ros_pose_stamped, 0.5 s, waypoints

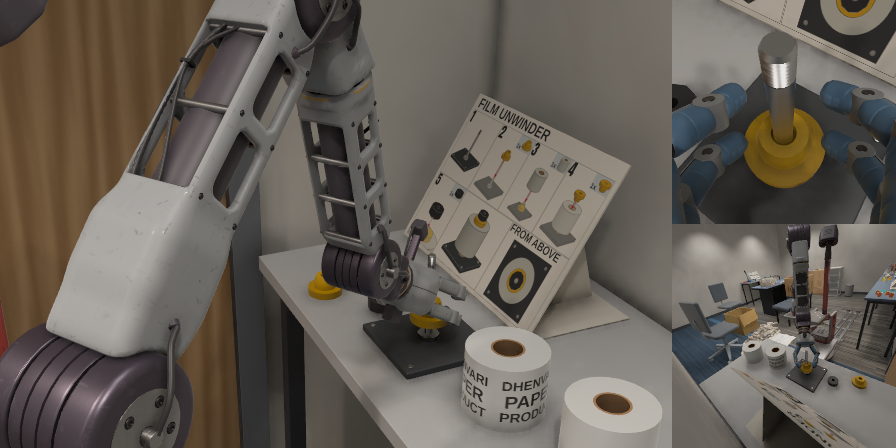R 823 357 73, 67 45 -58, 56 -83 0, 45, tips 18 -31 147, 18 31 147, -18 34 147, -18 -34 147. Base. Camera 251 -612 691, 36 84 -41, 92 -40 0
pose: {position: {x: 0.8230, y: 0.3569, z: 0.0728}, orientation: {x: -0.851, y: -0.261, z: -0.437, w: 0.133}}
gripper: {position: 0.0454}
thumb: {thumb_x: 0.0184, thumb_y: -0.0308, thumb_z: 0.1469}
index: {index_x: 0.0184, index_y: 0.0307, index_z: 0.1465}
middle: {middle_x: -0.0184, middle_y: 0.0335, middle_z: 0.1468}
ring: {ring_x: -0.0184, ring_y: -0.0338, ring_z: 0.1467}
base: {forward: 0.0000, left: 0.0000, turn_left: 0.000}

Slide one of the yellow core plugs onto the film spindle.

pose: {position: {x: 0.8228, y: 0.3565, z: 0.0486}, orientation: {x: -0.850, y: -0.261, z: -0.437, w: 0.133}}
gripper: {position: 0.0467}
thumb: {thumb_x: 0.0184, thumb_y: -0.0310, thumb_z: 0.1469}
index: {index_x: 0.0184, index_y: 0.0312, index_z: 0.1470}
middle: {middle_x: -0.0184, middle_y: 0.0013, middle_z: 0.1367}
ring: {ring_x: -0.0184, ring_y: 0.0001, ring_z: 0.1357}
base: {forward: 0.0001, left: 0.0000, turn_left: 0.000}
